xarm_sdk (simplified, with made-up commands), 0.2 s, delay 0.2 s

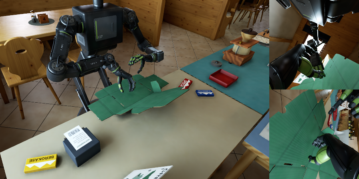R 393 -50 830, 57 -24 -79, 18 97 -17, 43, tips 15 19 124, 21 75 125, 4 79 125, -12 78 122, -28 79 110. L 309 81 907, 20 -82 -53, 37 57 -73, 73, tips 15 -3 124, 21 -91 125, 4 -90 126, -13 -91 122, -28 -91 108. Base. Camera 1067 -601 1517, -58 53 -62, 64 77 6
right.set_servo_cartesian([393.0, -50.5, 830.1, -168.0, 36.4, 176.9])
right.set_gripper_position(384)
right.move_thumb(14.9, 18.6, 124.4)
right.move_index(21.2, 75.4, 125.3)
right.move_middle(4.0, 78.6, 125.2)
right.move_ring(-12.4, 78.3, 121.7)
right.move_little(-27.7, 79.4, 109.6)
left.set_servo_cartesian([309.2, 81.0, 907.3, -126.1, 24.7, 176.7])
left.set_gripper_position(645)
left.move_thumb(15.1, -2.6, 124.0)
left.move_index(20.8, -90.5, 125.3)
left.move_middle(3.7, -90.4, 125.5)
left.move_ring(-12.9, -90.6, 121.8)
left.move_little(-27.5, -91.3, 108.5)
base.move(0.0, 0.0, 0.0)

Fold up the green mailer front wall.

right.set_servo_cartesian([394.7, -35.1, 828.5, -169.0, 19.6, 175.6])
right.set_gripper_position(288)
right.move_thumb(14.8, 23.2, 124.3)
right.move_index(21.1, 71.4, 125.1)
right.move_middle(4.1, 71.3, 125.2)
right.move_ring(-12.4, 70.3, 121.8)
right.move_little(-27.6, 72.6, 109.3)
left.set_servo_cartesian([239.4, 44.1, 872.3, -116.0, 28.3, 191.3])
left.move_thumb(15.2, -2.8, 124.0)
left.move_index(20.7, -90.7, 125.3)
left.move_middle(3.7, -90.6, 125.5)
left.move_ring(-12.9, -90.8, 121.8)
left.move_little(-27.8, -93.2, 107.7)
base.move(0.1, -0.1, 0.0)
